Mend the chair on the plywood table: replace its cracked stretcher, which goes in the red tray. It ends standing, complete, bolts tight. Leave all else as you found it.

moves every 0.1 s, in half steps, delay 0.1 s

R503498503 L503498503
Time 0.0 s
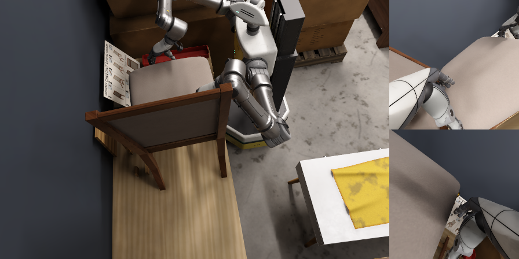C564 R429797494500600500401500487104t509490633i525612635m507613635r489613631e445755583 L486764409500600500599500513104t509510633i525388635m506387635r489387631e556776377

R501496502 L503496503
R501488502e500492497 L501488502e500490500
R503478503e499480498 L501478502e500480500
R503468503e499470498 L503468503e499470498
R503460503e497464497 L503458503e499462498
R501450502e500456497 L503450503e500452500
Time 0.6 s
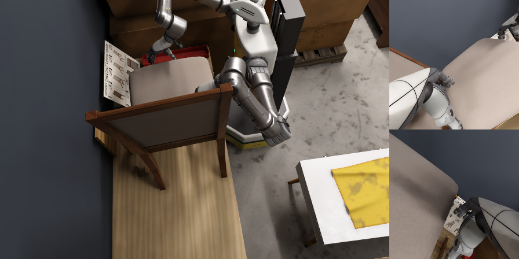C564 R429793494500600500401500487104t509490633i525612635m507613635r489613631e446751583 L486760409500600500599500513104t509510633i525388635m506387635r489387631e556772377

R501442502e502452496 L503442503e503446503
R503444503e502454496 L503444503e501448504
R503454503e500460497 L503454503e500458500
R501460502e499462498 L501460502e499462498
R501458502e499460498 L501458502e500460500
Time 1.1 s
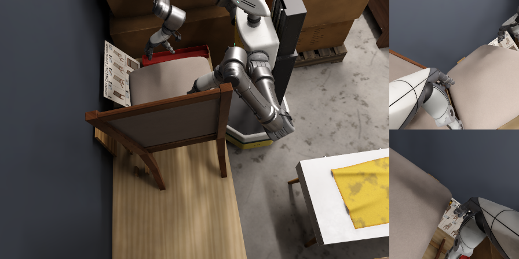C564 R429780494500600500401500487104t509490633i525612635m507613635r489613631e446739583 L486747409500600500599500513104t509510633i525388635m506387635r489387631e556760378

R503456503e499460498 L503456503e500458500
R503454503e499460498 L504454505e500458500
R503458503e499460498 L503456503e499460498
R501456502e500458497 L500456503e500458500
R501458502e499460498 L501458502e500460500
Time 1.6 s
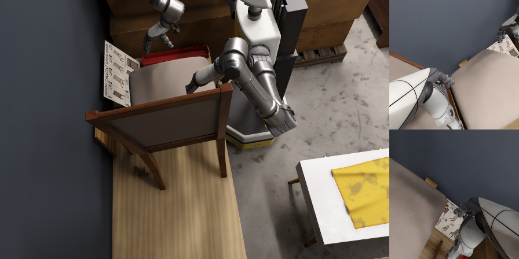C564 R429769493500600500401500487104t509490633i525612635m507613635r489613631e446728583 L486736409500600500599500513104t509510633i525388635m506387635r489387631e556749378

R503458503e497462497 L503458503e499460498
R503456503e497460497 L503456503e499460498
R503454503e500458497 L503454503e500456500
R503456503e500458497 L503454503e500458500
R503456503e499460498 L503456503e500458500
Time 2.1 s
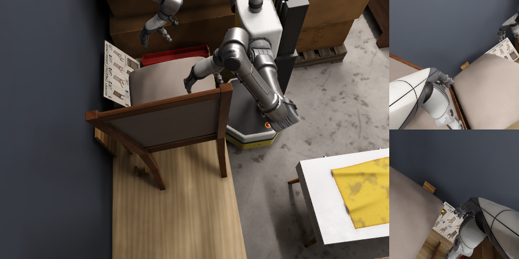C564 R429758493500600500401500487104t509490633i525612635m507613635r489613631e446717583 L486725409500600500599500513104t509510633i525388635m506387635r489387631e556737378

R501456502e497460497 L503458503e499460498
R501454502e497458497 L503454503e500458500
R503454503e500456497 L503452503e500456500
R503456503e499458498 L503454503e500456500
R503458503e499460498 L503458503e499460498
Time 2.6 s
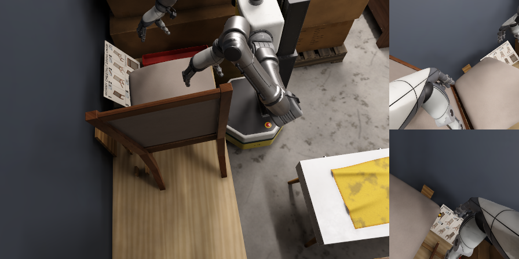C564 R429746493500600500401500487104t509490633i525612635m507613635r489613631e446706583 L486713409500600500599500513104t509510633i525388635m506387635r489387631e556726378

R503462503e497462497 L503462503e497464497
R503470503e496468498 L503470503e499472496
R501480502e496480498 L503480503e499482496
hold
hold
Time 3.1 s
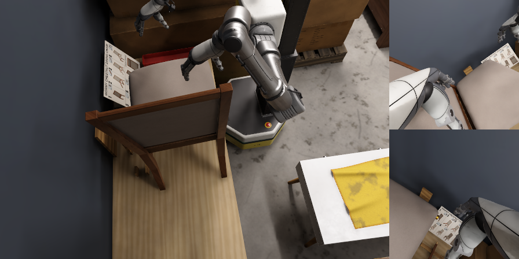C564 R429738493500600500401500487104t509490633i525612635m507613635r489613631e445696583 L486705409500600500599500513104t509510633i525388635m506387635r489387631e556718377

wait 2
L503496503
hold
Rr500499500
Rr499479500
Ri501500500r499445485
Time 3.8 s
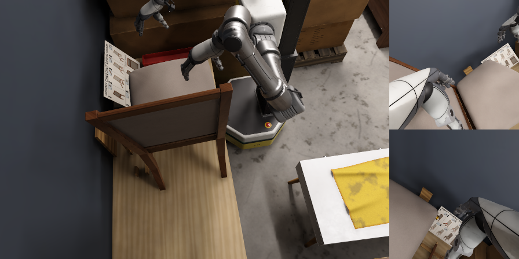C564 R429738493500600500401500487104t509490633i525612635m507613635r489613631e445696583 L486705409500600500599500513104t509510633i525388635m506387635r489387631e556718377

Rr500437458
Rr501457444
Rr502485458
hold
Rr501500494
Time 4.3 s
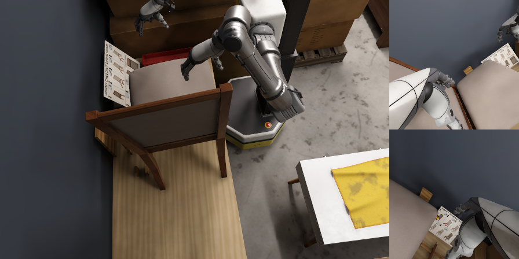C564 R429738493500600500401500487104t509490633i526612635m507613635r489543577e445696583 L486705409500600500599500513104t509510633i525388635m506387635r489387631e556718377

R504498505499500498500t501504501i500498501m500498500 L504498507t500498500i500502500m500502500r500502500
R514500507495498491500t501507501i500494501m500495500 L511504525506500500500t501495501i500505501m500505500r500505500
R525502507490496479500t501509500i500491500m500492500 L518514545513500502500t501492500i500508500m500508500r500508500
R534510499487498467500t502510500i500492499m500490500 L524530558524500503500t501491500i500509500m500510500r500510500
R540516491483500456500t502510500m500489500 L528544563534498502500t502490500i500510500m500511500r500511500
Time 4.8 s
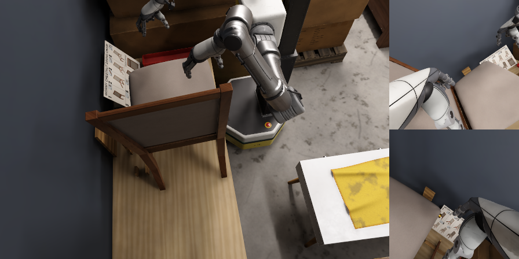C564 R432738494507600497401507486093t510497634i526605637m507608635r490543571e444698585 L488706414500600504599500513096t510505634i525393636m506392635r489392631e555719377

R549518483483504444500t502510500i500495499m500489500 L535558568543498500500t502490500i500510500m500511500r500511500
R556514483483510435500t502510500i500493500m500489500 L542564572550500496500t502489500i500510500m500511500r500511500
R561508484485516431500t502510500i500490500m500489500 L549566571557500492500t500498500i500499500m500501500r500505500
R562498489488522431500t501504500i500490500m500495500e486540493 L555564569560498490500t501484500i500508500m500504500r500505500e486630493
R559490488493524432500t501503500i500495500m500495500e482558489 L560560562565498486500t500499500i500502500m500502500r500501500e494638502
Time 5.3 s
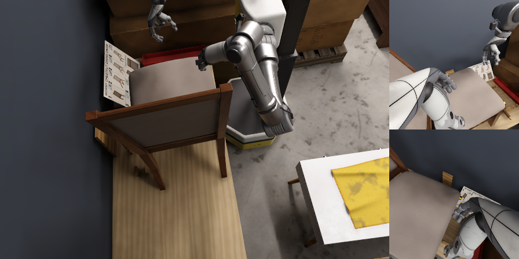C564 R447742489553583481415551488063t512513634i526593635m506590635r490543571e438713585 L497721432499591541599495514066t512490634i525407636m506408635r489408631e551743372

R556482488496528432500t500502500i500495500 L563554554566500482500t500497500i500504500m500505500r500503500e502646514
R549478486499530432500t500511499i500494500m500493499r500500499 L564548540568502478500t500496500i500503500m500502500e512654526
R545472485502530432500t500499500i500499500m500499500r499500500 L568544529568502472500t502473495i499515498m500507499
R539468484506530434500t500505500i500497500m500497500 L570536516569504469500t500501500i500501500m500501500
R535462485509532434500t499496500i500501500m500502500r500500501 L568528505568504465500i500497500m500501500r500501500
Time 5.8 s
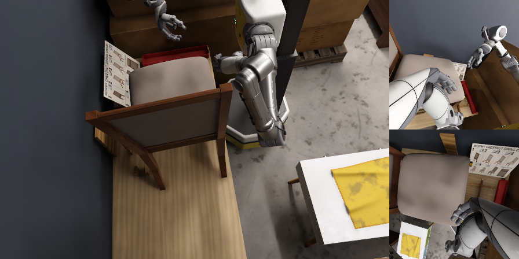C564 R461735484583540461458591503046t514521634i526584635m506583635r489543571e435726583 L513734446510552585596473505047t514477634i524416635m506412635r489411631e552780377

R528458483511532434500 L566522493566506463500m500498501e562624574
R522458483513530433500i500501500 L564518482565508459500m500499500e574608581
R515456481516530433500 L560514469564510457500e575590583
R510454481516530433500 L557510458561510457500e580574582
R503454482517528435500 L552508450558512457500e579554575
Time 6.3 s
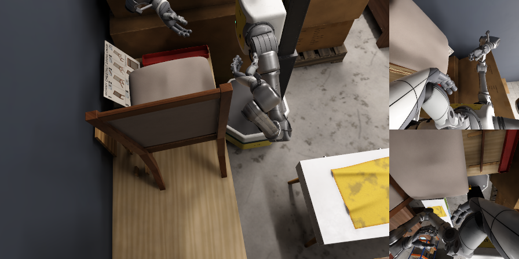C564 R468723478579497439517597518052t513517634i526585635m506585635r489543572e434737581 L530737444521490597582447477057t513485634i525413635m506412635r489412631e568811396

R497454481519526433500 L548506442560514456500e579536572
R489454481520524432500 L541504435557516456500e575522562
R483456480521524433500 L536504429555516457500e574506552
R479458482521522433500 L529506421554518455500
R474460483520522432500 L525506417553518457500
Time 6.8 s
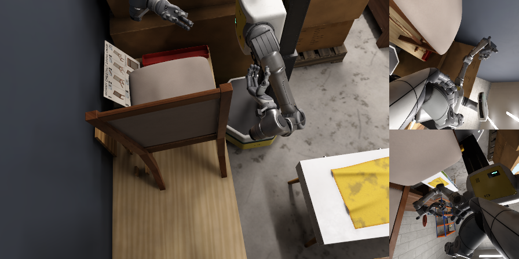C564 R464710472552471420572566523052t513517634i526585635m506585635r489543572e433746581 L541737427516436575554442439057t513486634i525413635m506412635r489412631e589819414

R469464482520520432500 L520508413553518457500
R461466483520518432500 L516510412552518460500e555474518
R458468486520516432500 L509512410552520460500e552468511
R454472487519516430500 L505516408551520461500e545464503
R450476488519514430500 L499520408549520462500
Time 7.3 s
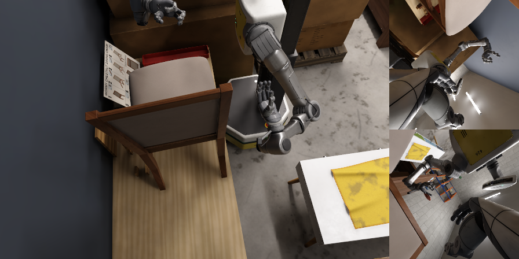C564 R454701466518468407598508516052t513517634i526585635m506585635r489543572e434754582 L544738403495407537522463410057t513486634i525413635m506412635r489412631e605813420

R448482489519512430500 L495522406549518462500
R445486492516512430500 L488526407549518462500
R444490493515510429500 L483532408549518462500e528462486
R441494496515510429500 L480538411551516464500r500499500e524462485
R439498497513508430500 L476540412551514464500
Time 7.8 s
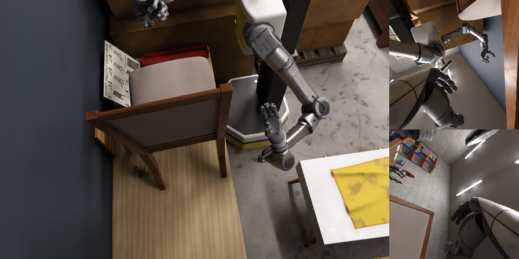C564 R438697462492482402585447502052t513517634i526585635m506585635r489543572e435762583 L541745377465406499499501400057t513486634i525413635m506412635r489412631e613804418

R438502501513508430500 L473546417549514465500
R439510503512506429500 L468552421549512465500
R439514506512506429500 L465558427549510465500
R440518507510506430500 L462564432549508465500e508470485
R441520509510504430500 L459570438548504464500
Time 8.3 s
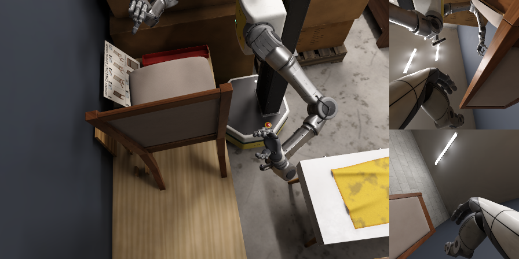C564 R421700461483505402536407489052t513517634i526585635m506585635r489543572e436769583 L531759354437429469494545411057t513486634i525413635m506412635r489411631e615797414

R443526510509504428500 L455574446548502464500
R444532512509502428500 L453580456546500462500
R447536515512502429500 L453586464544498462500
R451538517512500429500 L452590476541496462500e508482493
R455540518513500430500 L451590487538494461500e508482493
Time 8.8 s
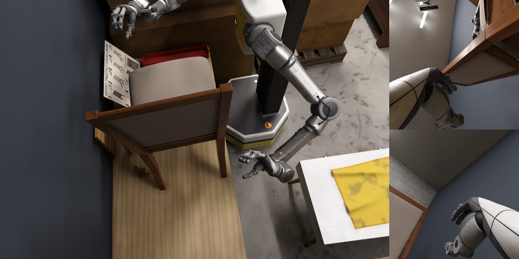C564 R406708463491524403474406479052t513517634i526585635m506585635r489543572e438775582 L518780340419469450511576436057t513486634i525413635m506412635r489411631e617792411

R457546521515498429500 L458586497531492462500
R463548524517496432500 L464578505526492466500
R471546525518494439500 L473562508520494472500
R477540525518492447500 L481544509514496480500
R486532523515492460500 L492524507508498488500
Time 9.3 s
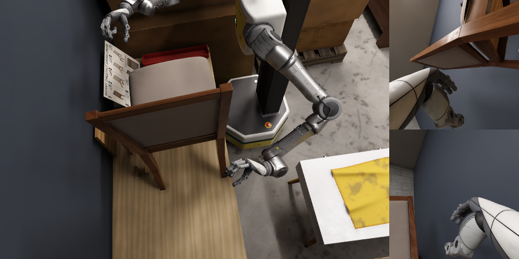C564 R396721468514536408426442467052t513517634i526585635m506585635r489543572e437771589 L507803338419507442537583459057t513486634i525413635m506412635r489411631e618790411

R493522519513494473500
R498510513508498485500
R500502506
hold
hold
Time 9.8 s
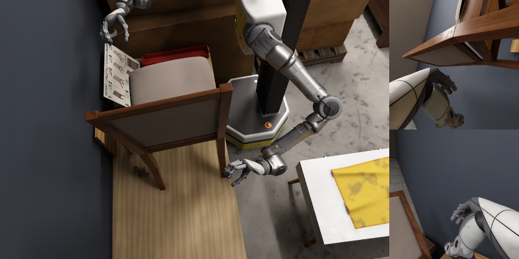C564 R394727472526539412416463459052t513517634i526585635m506585635r489543572e436766594 L506806339420513442541583462057t513486634i525413635m506412635r489411631e618790412

hold
hold
R504496505 L503496503
L503494503
R504496505
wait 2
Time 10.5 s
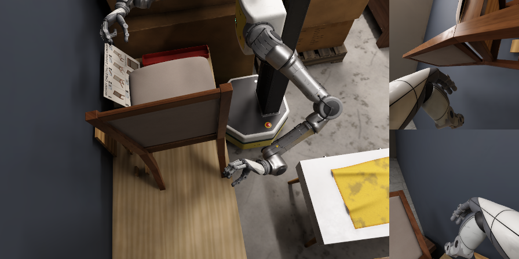C564 R394727472526539412416463459052t513517634i526585635m506585635r489543572e436765594 L506806339420514442542583462057t513486634i525413635m506412635r489411631e619790412

hold
B502503502
B507511508
B514523516
B522534524
L499506493500500500500 B528544531
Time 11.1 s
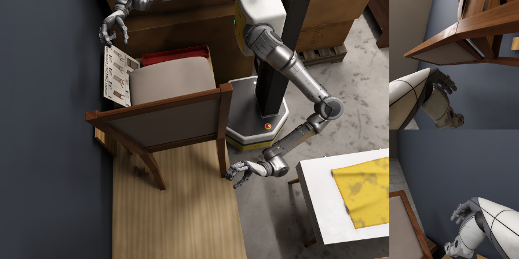C564 R394726465528539412417463458052t513517634i526585635m506585635r489543572e432765586 L509805334421513440542583463057t513486634i525413635m506412635r489411631e619790408

B531550535
B532554537
B532553537
B530549535
B526542530
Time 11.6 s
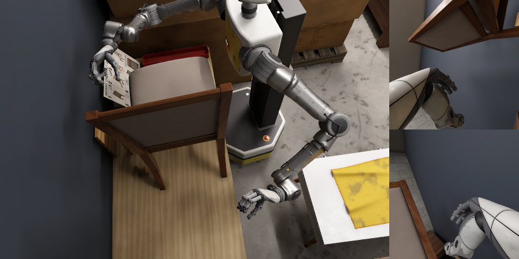C564 R391727415539539417423463447052t513517634i526585635m506585635r489543572e415765543 L521806300429513430547583468057t513486634i525413635m506412635r489411631e622790389

B520532523
B513521515
hold
hold
hold
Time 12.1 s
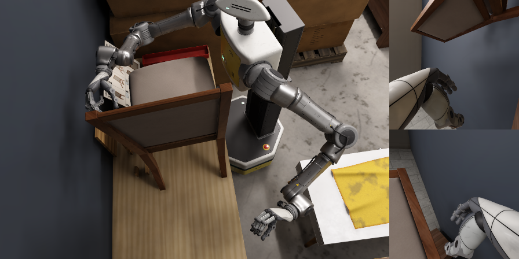C564 R393727388545539420427463442052t513517634i526585635m506585635r489543572e407766517 L531806282434513426549583472057t513486634i525413635m506412635r489411631e626790379

hold
hold
hold
hold
hold
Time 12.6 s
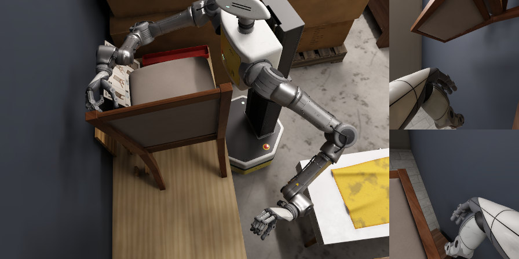C564 R393727388545539419427463442052t513517634i526585635m506585635r489543572e407765517 L531806282434513426549583472057t513486634i525413635m506412635r489411631e625790378

hold
hold
hold
E491500
E467499
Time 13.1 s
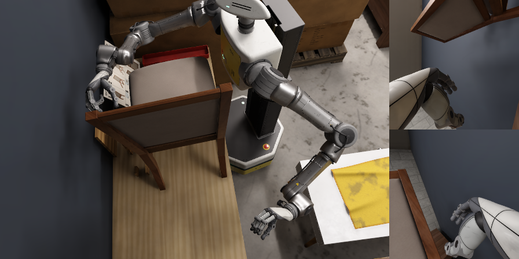C564 R393727389544539419427463442052t513517634i526585635m506585635r489543572e407765517 L531806283434513426549583472057t513486634i525413635m506412635r489411631e625790378

E433498
E399496
E374495
E363495
E366496
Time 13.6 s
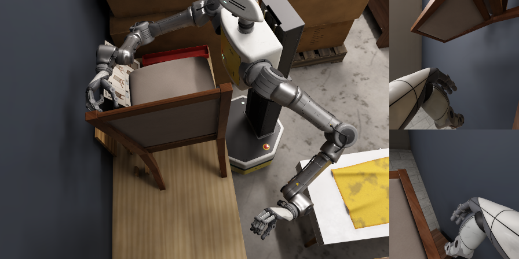C564 R393727389544539419427463442052t513517634i526585635m506585635r489543572e407765517 L531806283434513426549583472057t513486634i525413635m506412635r489411631e625790378

E385496
E418497
hold
hold
hold
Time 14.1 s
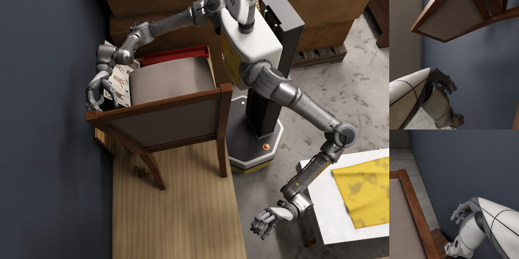C564 R393727389544539419427463442052t513517634i526585635m506585635r489543572e407765517 L531806283434513426549583472057t513486634i525413635m506412635r489411631e625790378

hold
hold
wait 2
R509490525503502494500
R516482549504504486500
R515482571509506479500
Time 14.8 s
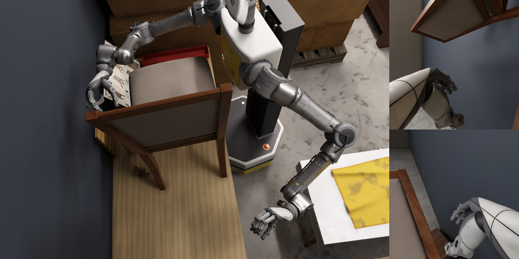C564 R394726390545539419426465442052t513517634i526585635m506585635r489543572e407765518 L531806282434513426549583472057t513486634i525413635m506412635r489411631e625790378

R511488584512508471500
R501492597515510464500
R493498608518512460500
R488504615520514458500
R484510615522514459500
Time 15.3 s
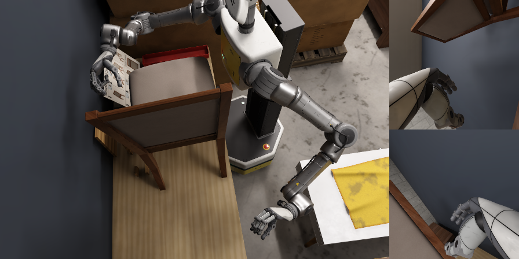C564 R395724412547535419415493447052t513517634i526585635m506585635r489543572e407764535 L531806283434513426549583472057t513486634i525413635m506412635r489411631e625790378

R480518614522516457500
R479522612520516458500
R477528612520516458500e524478588
R477530610520514458500e528476587
R477534610520514456500
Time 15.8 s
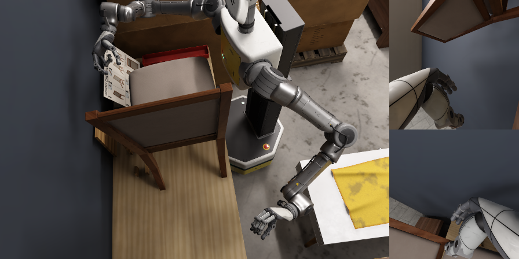C564 R389729441547531417414534463052t513517634i526585635m506585635r489543572e411760560 L531806283434513426549583472057t513486634i525413635m506412635r489411631e625790378

R477540608520516456500
R479544606520518456500
R482548602518518454500
R484552601516518454500
R487558597516516454500
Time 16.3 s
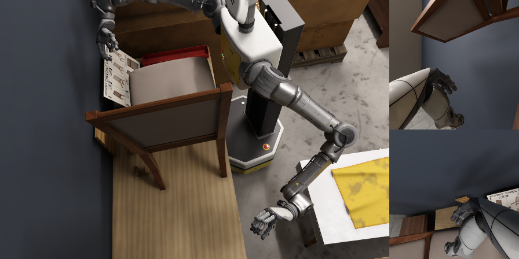C564 R383740467545525415430570484052t513517634i526585635m506585635r489543572e420756579 L531806283434513426549583472057t513486634i525413635m506412635r489411631e625790378

R489564593517518452500
R492570588515518450500
R497578578513520447500
R501584569511520447500
R508592558509522449500
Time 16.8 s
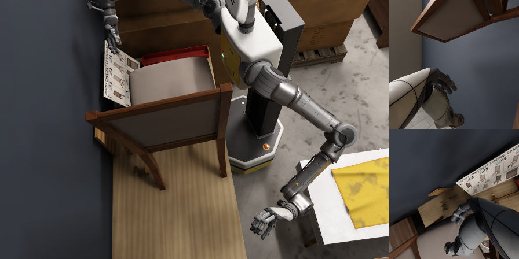C564 R380757490540517410467594504052t513517634i526585635m506585635r489543572e430756592 L531806283434513426549583472057t513486634i525413635m506412635r489411631e625790378

R514598544507522448500
R522604527505522450500
R527606510500520456500
R531600496497518461500
R530586488498516469500
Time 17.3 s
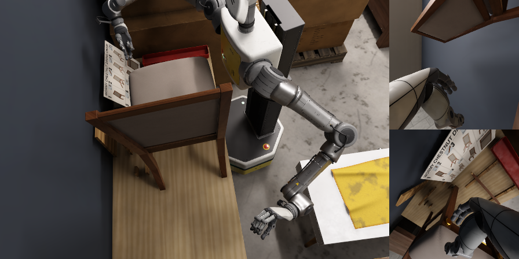C564 R384782499526506404513599510052t513517634i526585635m506585635r489543572e438762599 L531806283434513426549583472057t513486634i525413635m506412635r489411631e625790378

R526564485497512477500
R520546487498508486500
R511526493499504492500
R504508499
hold
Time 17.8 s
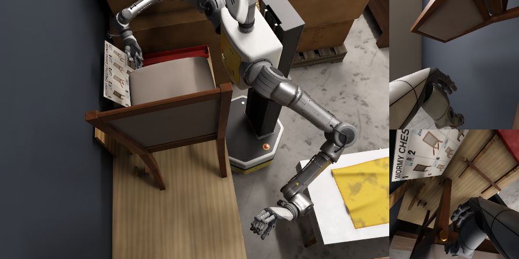C564 R389798496517500402532595505052t513517634i526585635m506585635r489543572e441770600 L531806283434513426549583472057t513486634i525413635m506412635r489411631e625790378

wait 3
R502498500
hold
hold
R502498500
hold
hold
R503500494502500484500
R504500486504500468500
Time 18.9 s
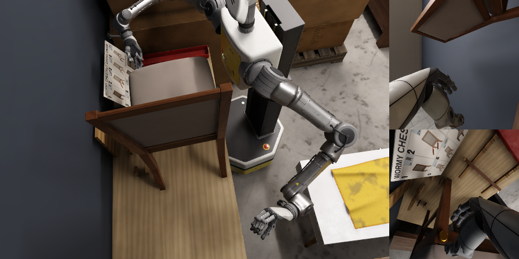C564 R389798495518500402532594506052t513517634i526585635m506585635r489543572e441770600 L531806283434513426549583472057t513486634i525413635m506412635r489411631e625790378

R505500480507500463500
R505500480507500463500
R506498483507498461500
R504498484505498462500
R503498490503500476500
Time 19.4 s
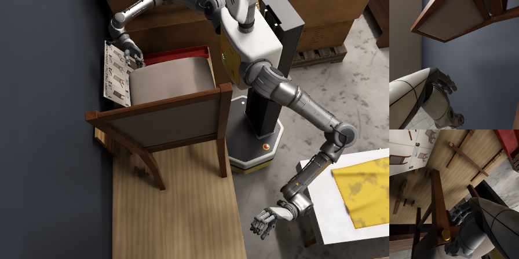C564 R390798491517500402560579511052t513517634i526585635m506585635r489543572e435772593 L531806283435513426549583472057t513486634i525413635m506412635r489411631e625790378

hold
hold
hold
R504500486t500502500i500498500m500499500
R506500473t501505500i500495500m500495500
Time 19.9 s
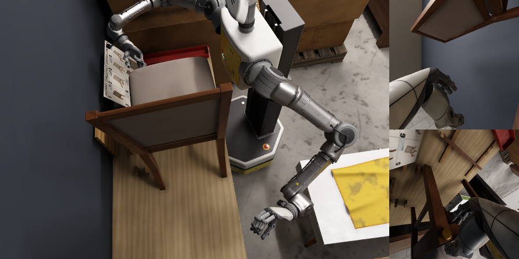C564 R390798490517500402568572512052t513517634i526585635m506585635r489543572e433773591 L531806283434513426549583472057t513486634i525413635m506412635r489411631e625790378

R506498469t501509500i500492500m500492500
R505498476t502510500i500490500m500490500
R506498485t502510500i500489500m500490500
R505498491t501509500i500489500m500489500
R503498494t501508500i500495500m500496500
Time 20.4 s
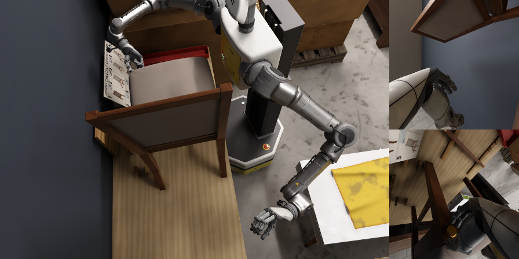C564 R391798483518500402568572512029t515528634i526573635m506574635r489543572e431774588 L531806283434513426549583472057t513486634i525413635m506412635r489411631e625790378

Rt499496500i500499500m500496500
Rt500505499i499496499m500497499r500500499
Rt502520493i498488496m500490496r500500497
Rt504535487i497482494m500485493
Rt504537485i497481493m499483492r500500497
Rt504537485i497480493m499483492r500500497
Rt504537484m499483492r500500497
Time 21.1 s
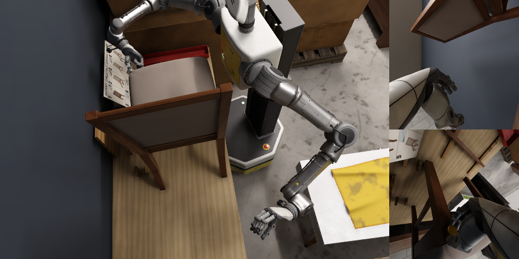C564 R391798483517500402568572512019t515531634i525567635m507566635r489543569e431774588 L531806283434513426549583472057t513486634i525413635m506412635r489411631e625790378

Rt504537484i497480492r500500497
R502500498500500502500t504537484r500501497
R502500498499500510500t504537484r500501497
R502500498495500520500t504537484r500501497
R502498498494500531500t504537484
